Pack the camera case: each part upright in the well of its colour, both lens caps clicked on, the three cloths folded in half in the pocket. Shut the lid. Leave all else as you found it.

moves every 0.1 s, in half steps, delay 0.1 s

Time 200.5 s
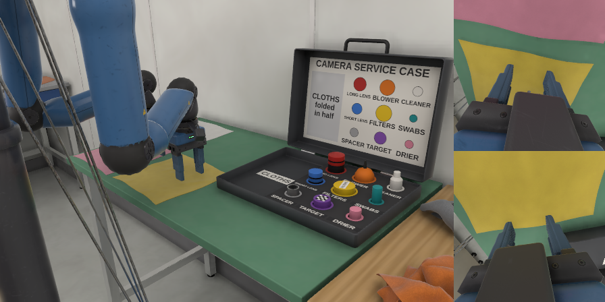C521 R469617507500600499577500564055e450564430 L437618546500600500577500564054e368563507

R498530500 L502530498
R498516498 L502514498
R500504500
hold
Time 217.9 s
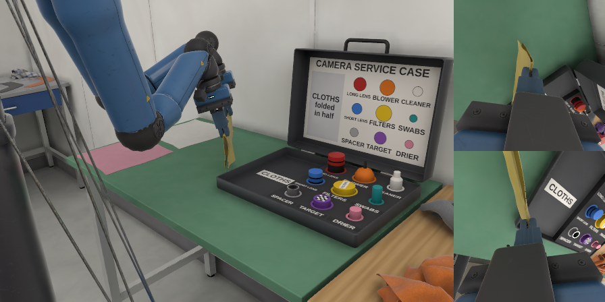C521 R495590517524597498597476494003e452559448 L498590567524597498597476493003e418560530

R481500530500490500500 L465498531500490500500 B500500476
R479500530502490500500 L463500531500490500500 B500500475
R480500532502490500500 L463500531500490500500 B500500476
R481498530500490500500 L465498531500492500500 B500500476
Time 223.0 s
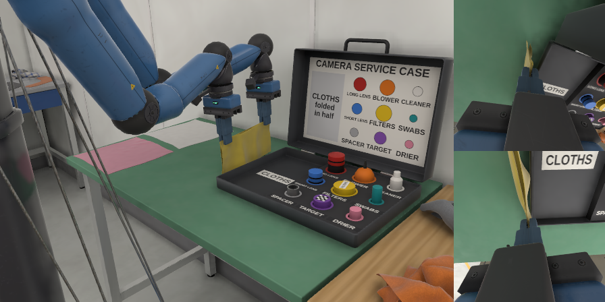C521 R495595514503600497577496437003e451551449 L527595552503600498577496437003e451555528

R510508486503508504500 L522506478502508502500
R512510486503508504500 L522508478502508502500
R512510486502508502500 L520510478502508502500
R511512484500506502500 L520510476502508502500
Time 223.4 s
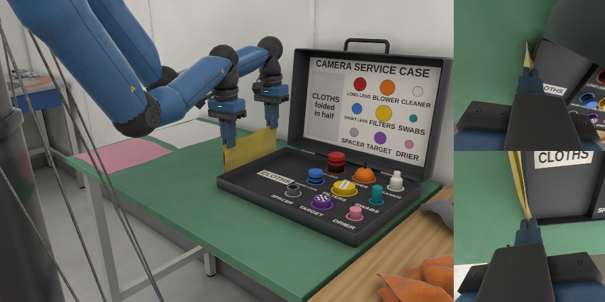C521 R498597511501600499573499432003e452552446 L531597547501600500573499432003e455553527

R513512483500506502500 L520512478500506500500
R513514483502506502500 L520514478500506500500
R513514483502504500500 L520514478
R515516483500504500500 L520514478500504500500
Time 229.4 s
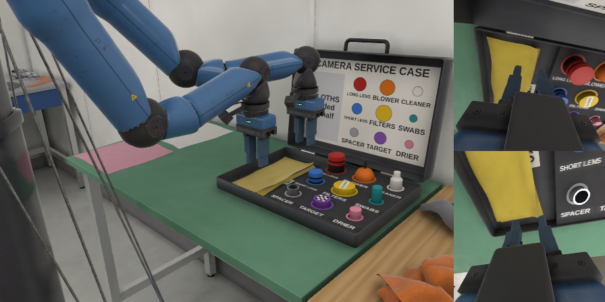C521 R513602493500600500569500427031e456554438 L549602527500600500569500428028e468545521

R461500530500480500504 L437500555500482500507
R457502532500480500500 L431502558500478500500
R459502530500478500505 L429504556500476502500
R462504527500476500500 L428506552500476502500
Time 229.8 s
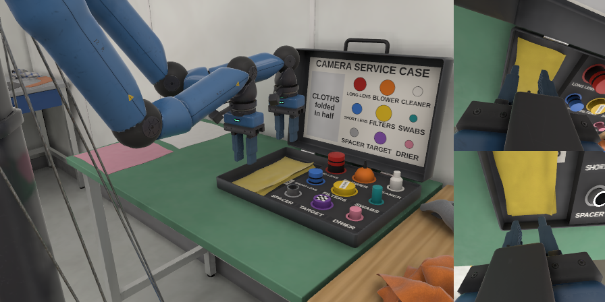C521 R505602500500600500579500438036e453555440 L536602539500600500579499439035e456553524

R466506525502474500500 L428506550500474500500
R470506522502470500500 L428508548500472500500
R471506522500468500500 L425508545500470502500
R475508519500470500500 L424508541500468502500
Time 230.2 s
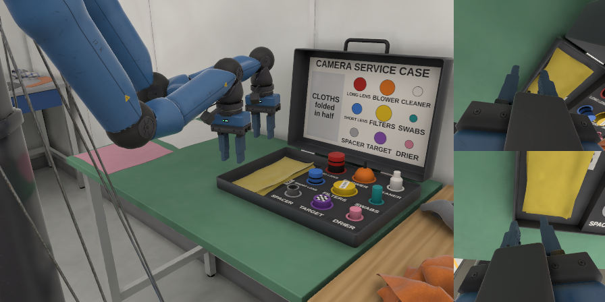C521 R498604505500600500590500457036e450555441 L519604550501600499590499456035e443559526

R477508519500470500500 L426510538500468502500
R477510521500468500500 L425510536500470502500
R480508522500470500500 L429508532502470500500
R483506517500476502500 L442506525502476500500
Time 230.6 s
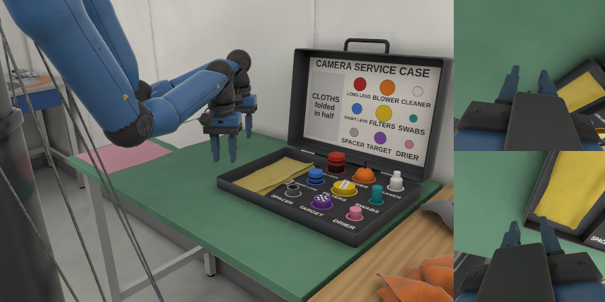C521 R492606509500600500598500479036e448554443 L503606558500600499598500479035e430562524

R486504513500482502500 L459506518500482502500
L479504508
R500502502500498500500 L494500503500498500500
hold
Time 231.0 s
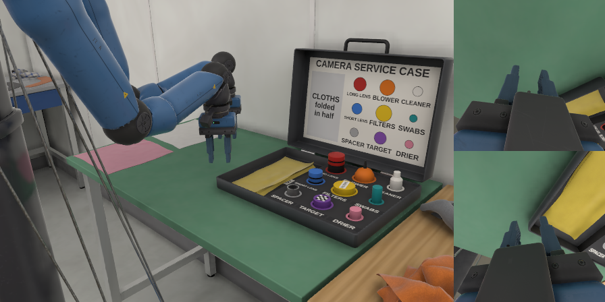C521 R490607512500600500600500490036e448554444 L495607561500600500600500490035e427563523

hold
hold
B500500506
B500500515
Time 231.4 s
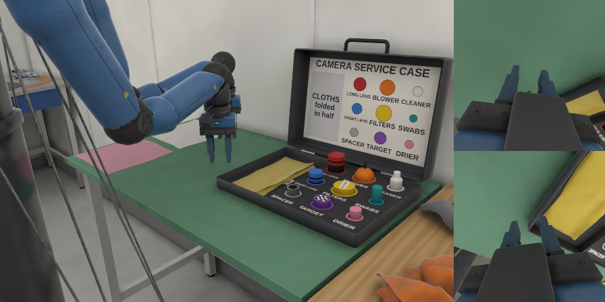C521 R490607512500600500600500490036e448554444 L495607562500600500600500490035e426563523

B500500526
B500500536
B500500546
R498498500 B500500555
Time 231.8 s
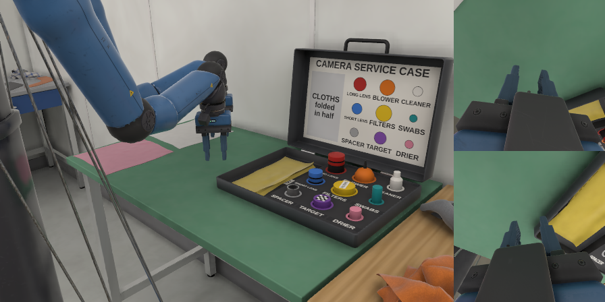C521 R485607520500600500600500499036e450554450 L485607570500600500600500499035e419563526

B500500562
B500500568
B500500573
B500500576
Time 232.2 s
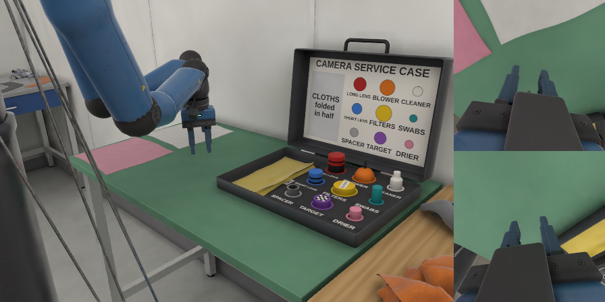C521 R471607535500600500598500519036e451554460 L462607585500600500598500519035e405563528

B500500577
B500500577
B500500576
B500500572
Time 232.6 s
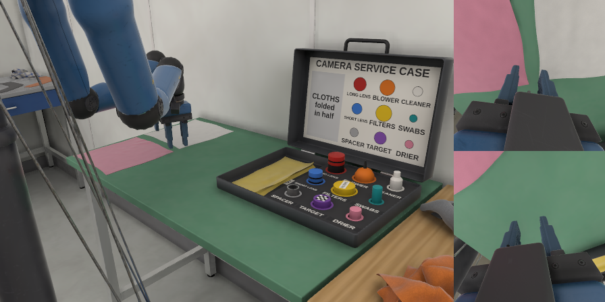C521 R452607550500600500591500542036e449554472 L431607596500600500591500542035e389563528

B500500568
B500500561
B500500554
B500500545
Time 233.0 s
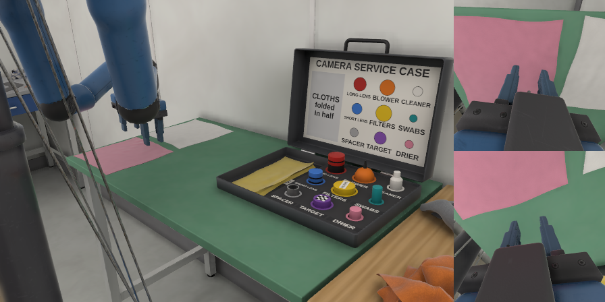C521 R432607559500600500581500559036e446554481 L403607599500600500581500559035e376563525

B500500536
B500500526
B500500515
hold
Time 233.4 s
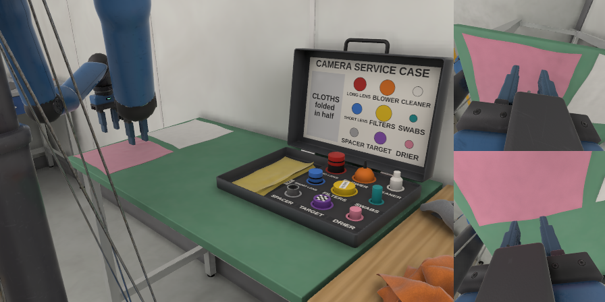C521 R422607562500600500574500567036e444554485 L389607599501600500575500567035e371563522

hold
hold
hold
hold
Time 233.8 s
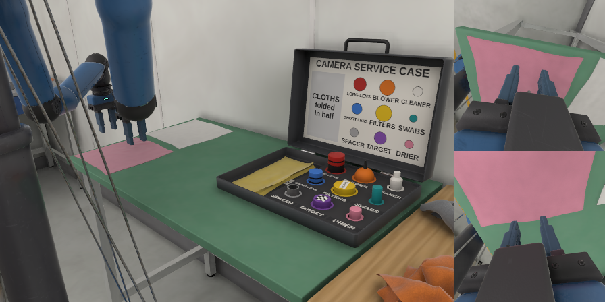C521 R422607562500600500574500567036e444554485 L389607599500600500574500567035e371563522

R500510498 L500510498
R500520498 L500520498
R499532496 L499532496
R497540496500500500497 L499540496
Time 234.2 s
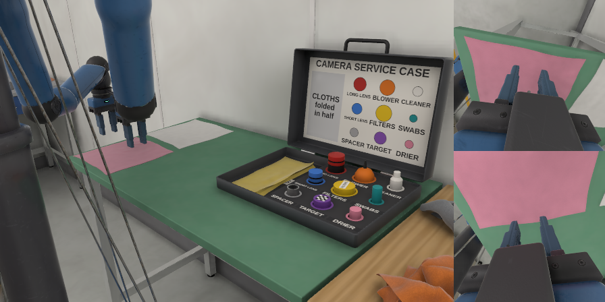C521 R422611561500600500574500567036e444554485 L388611598500600500574500567035e371563521

R497544496 L499544496
R497542496 L497544496
R499536496 L497536496
R499524496 L499524496
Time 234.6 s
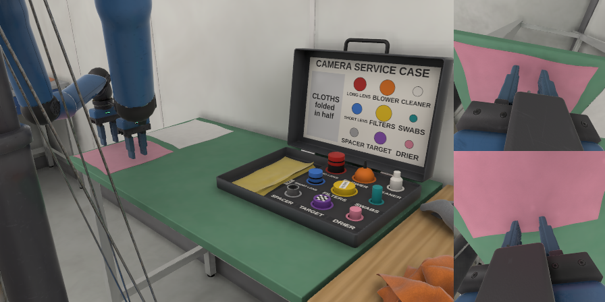C521 R421620560500600499574500567033e444555484 L388620598500600500574500567035e370563520

R500512498
L500502498
L500500500
hold
hold
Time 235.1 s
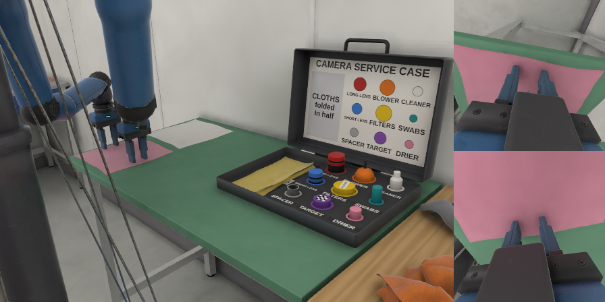C521 R421622560500600500574500567033e444555484 L388622597500600500574500567035e370563519

R500502500 L500502500
R500506500 L500506500
R500506500 L500506500
R500506500 L500506500500500500497
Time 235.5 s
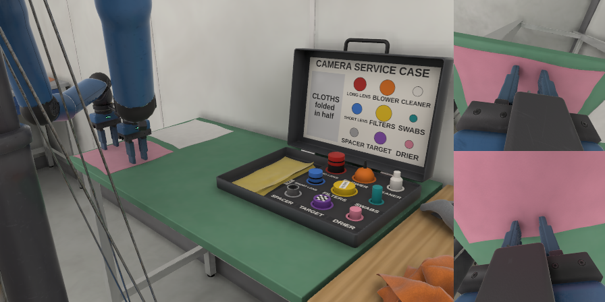C521 R421623560500600500574500567033e444554484 L388623597500600500574500567035e370563520

R500508500 L500508500
R500510500
L500508500500500500509
R500508500500500500494 L500510500500500500493
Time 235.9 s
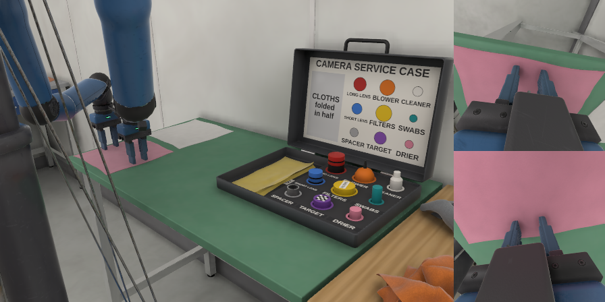C521 R421623560500600500574500567033e444554484 L388623597500600501574499567034e370563519

hold
L500508500
L500508500498500500504
hold
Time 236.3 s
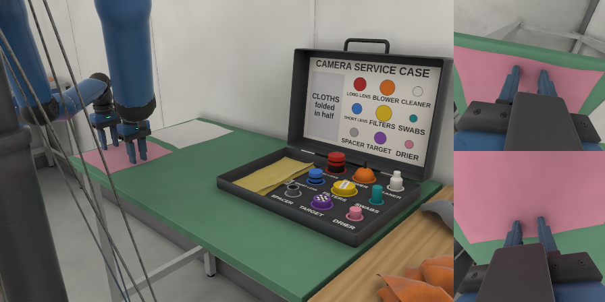C521 R421623560500600500574500567029e444554484 L388623597500600501574500567029e370563520

R502506500
R502506500500500500494 L500508500498500500494
hold
R500508500 L500510500
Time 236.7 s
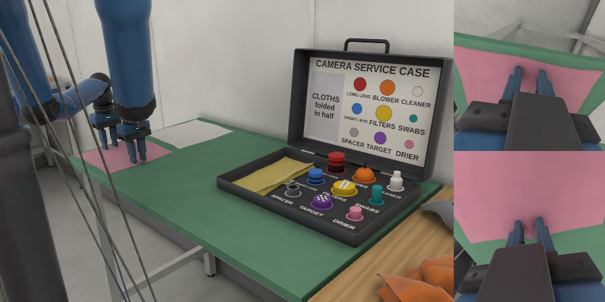C521 R421623560500600500574500567024e444554484 L388623598500600500574500567029e370563520

hold
L500508500
hold
R502508500500500500494 L500508498498500500494
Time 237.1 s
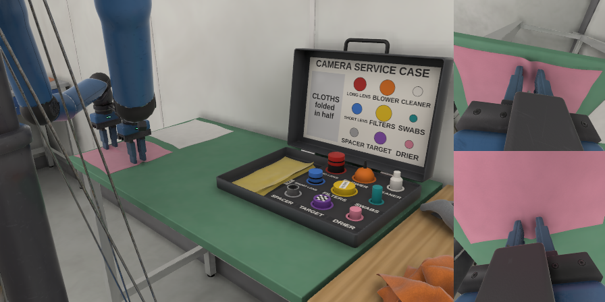C521 R421623560500600500574500567024e444554484 L388623598500600501574500567023e370563520

hold
hold
hold
L498510498
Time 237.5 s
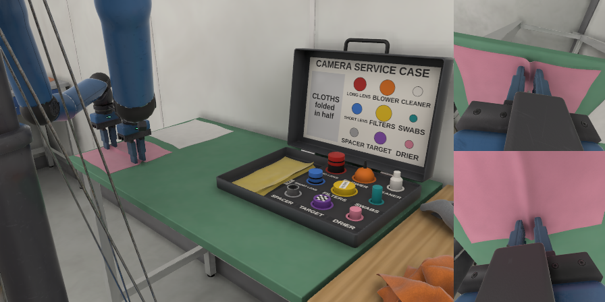C521 R421623560500600500574500567019e444554484 L388623598500600501574500567019e370563520

R500506500
R500508500500500500493 L498508498498500500493
hold
hold
hold
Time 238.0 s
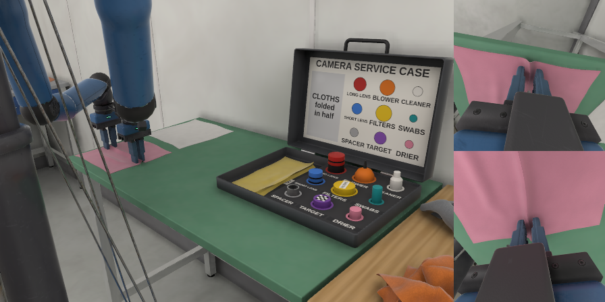C521 R421623560500600500574500567013e444554484 L388623598500600501574500567019e370563520

L500510498
hold
R502508500500500500493 L498508498498500500493
R502508500500500500493 L498510498498500500493
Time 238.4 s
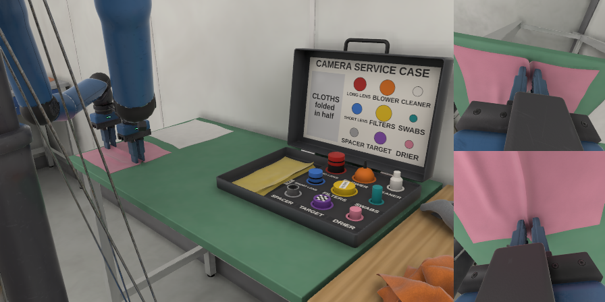C521 R421623560500600500574500567013e444554484 L388623598500600501574500567007e370563520

R502508500500500500493
hold
hold
L500508498
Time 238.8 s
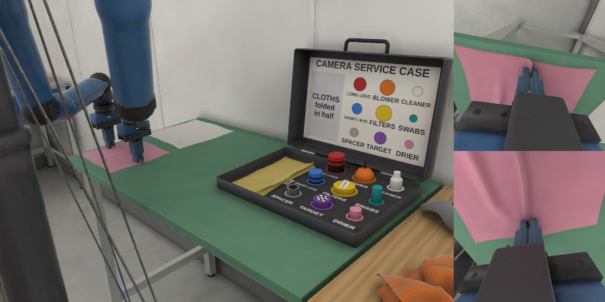C521 R421623560500600500574500567004e444555484 L388623598500600501574500567004e370563520

hold
L498510498
hold
hold
hold
hold
hold
hold
L500508498
R502510500
L500510498
R502508500
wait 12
R500510500
hold
R502508500
hold
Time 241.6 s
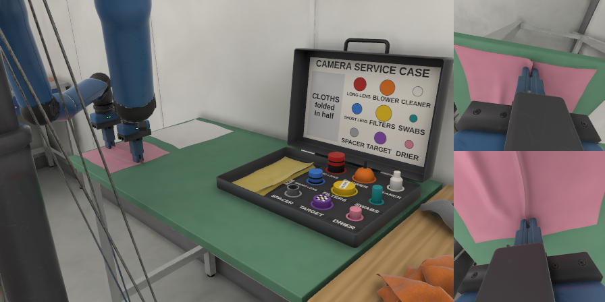C521 R421623560500600500574500567004e444555484 L388623598500600501574500567004e370563520

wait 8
R500510500
hold
R502508500
hold
hold
hold
hold
hold
hold
hold
R500510500
hold
hold
R502508500
hold
hold
R502506500 L500508498
hold
R500504500 L498506498
R500502500 L498504498
L500502498
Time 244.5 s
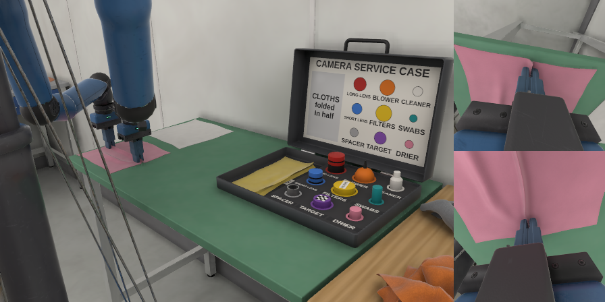C521 R421623560500600500574500567003e444555484 L388623598500600500575500567004e370563520

R500498500500500500495 L500500498
R502494500500502498500 L500496498500502498495
R502488500 L500490498
R500474500502500498500 L500476500502500498500
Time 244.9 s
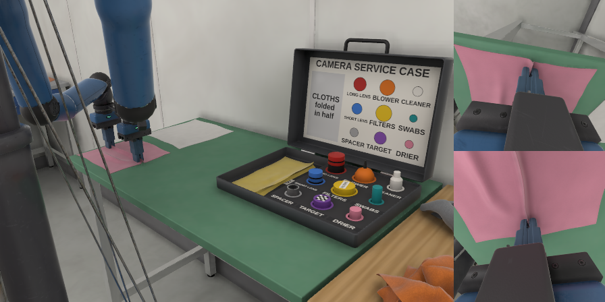C521 R422622560501600500575500566003e444555484 L388622597501600500575500566003e370563519

R500460500 L500462500502500498500
R500456500504500497500 L500456500501500496500
R502456502503500495500 L500456502503500495500
R503458504503500495500 L501456504505500495500
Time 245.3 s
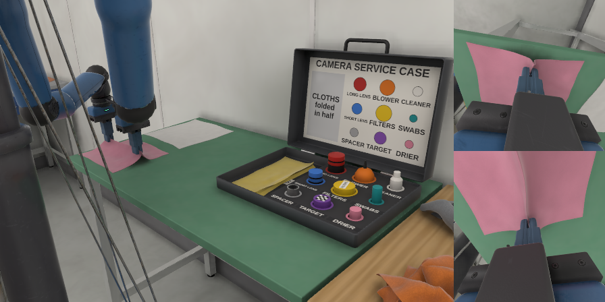C521 R422613560502600502575497566003e444555483 L388614598503600502575497566003e370564519

R501456506505500495500 L503456504505498495500
R503456507507500493500 L503456507505498493500
R504458509506500491500 L504456509507500493500
R505458513508498488500 L504458511508500490500
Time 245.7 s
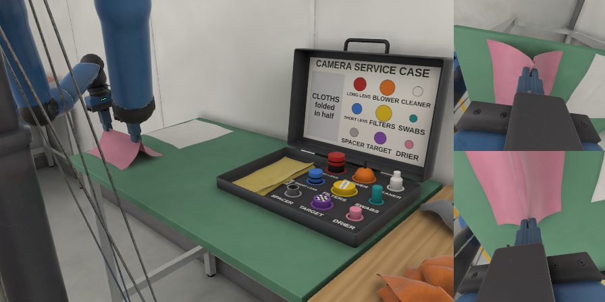C521 R422604562507600506575491566003e443555483 L389604599508600506574490566003e369563519

R505458515508498488500 L505458515508500490500
R503458518508500490500 L503458518508500490500
R504460520508500490500 L504460520508500490500
R502462524507500493500 L500462524507500493500
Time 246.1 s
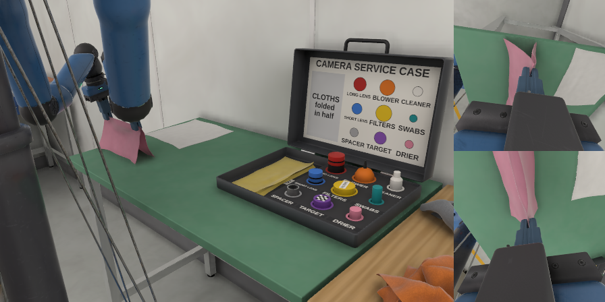C521 R423594565515598513573481565003e441554485 L390594602515598512573481565003e369563521

R499466527505500495500 L499466527505498495500
R499474525 L498474523
R499482516 L499482516
R500490508 L500492508
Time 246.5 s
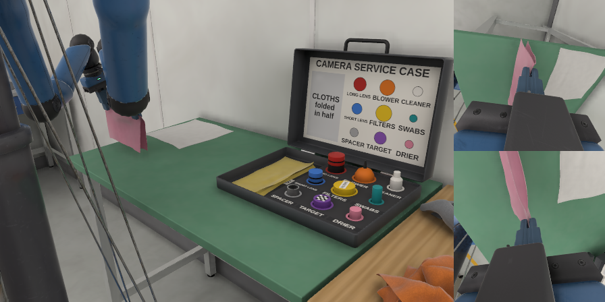C521 R423588571518597516572476565003e439551489 L389588607518597516572476565003e370562526

hold
L500498500
hold
hold
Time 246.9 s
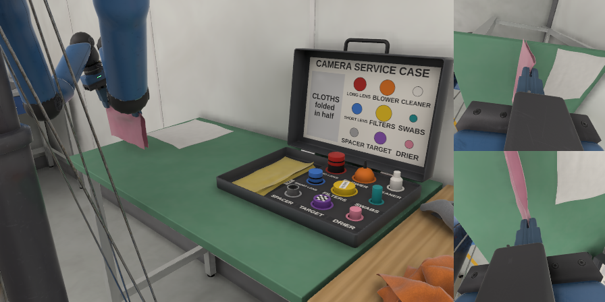C521 R423587571518597516572476565003e439551490 L389587608518597515572476565003e370562526

hold
hold
hold
B500500498
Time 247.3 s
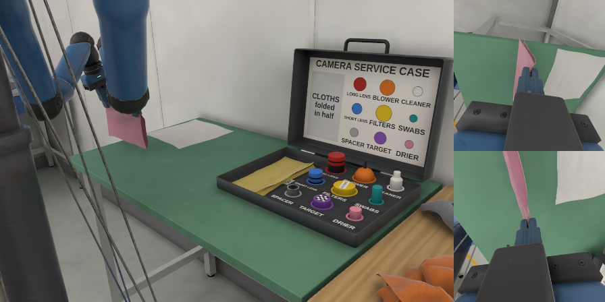C521 R423587571518597516572476565003e439551490 L389587608518597515572476565003e370562526

B500500492
B500500481
B500500470
B500500460
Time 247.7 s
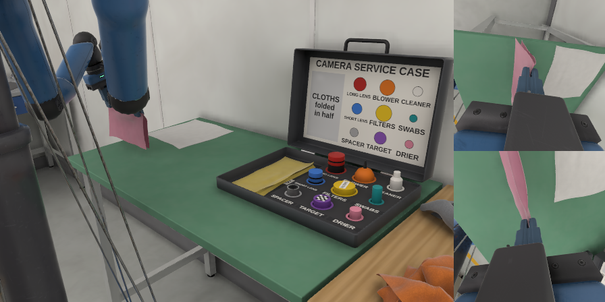C521 R427587570519597515575476562003e440551487 L395587608519597515574476562003e373562528

B500500451
B500500443
B500500436
B500500431
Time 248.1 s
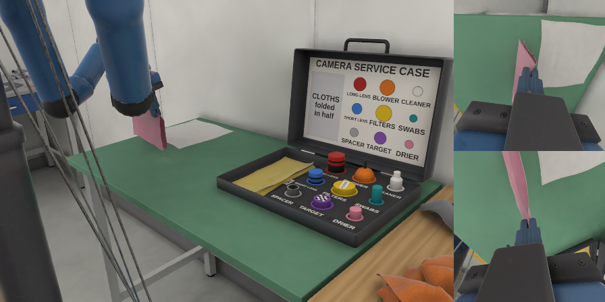C521 R445587565520597512584476549003e445551480 L419587607521597512583476550003e385562531

B500500426
B500500423
B500500422
B500500423
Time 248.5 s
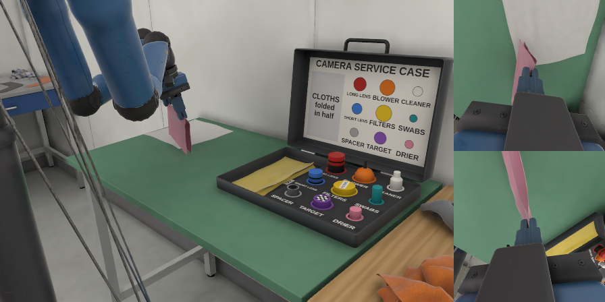C521 R468587552523597507593476529003e448551469 L452587599523597507593476529003e403562533

B500500425
B500500428
B500500433
B500500439
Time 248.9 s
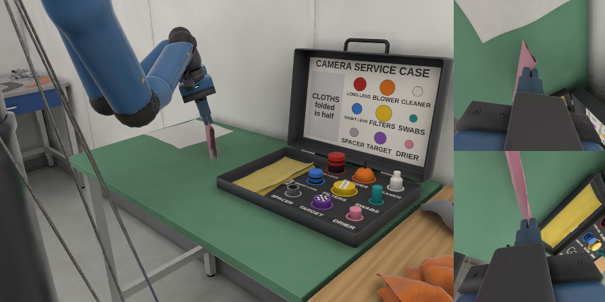C521 R487587534524597502597476507003e449551458 L483587583524597501597476508003e419562530

B500500447
B500500456
B500500465
B500500475
